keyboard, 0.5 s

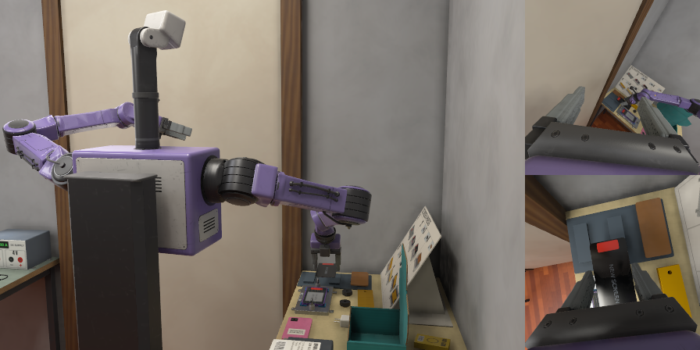R 211 559 1713, 9 90 42, 98 -1 -21, 66. L -271 114 1826, 91 32 24, 32 -20 -93, 94. Base. Camera 1446, 0 14 99, 100 1 0

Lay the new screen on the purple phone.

R> a34 f18 s66 x4
